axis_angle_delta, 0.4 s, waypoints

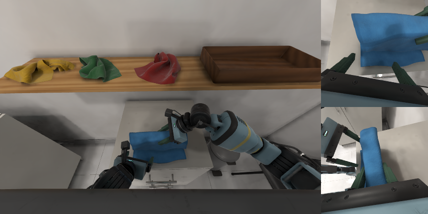R 409 -1 859, -4 67 -74, 100 6 -1, 45. L 337 96 809, 58 -13 -80, -21 -98 1, 107. Base. Head 0 49. Camera 186 0 1323, 66 0 -75, 0 -100 0

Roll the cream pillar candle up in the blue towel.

right position: 0.0 0.0 1.3; rotation: 0.22 -0.35 0.91 0.1; gripper: 4.0
left position: 0.0 0.0 0.0
base: 0.0 0.0 0.0
head: 0.0 -0.1
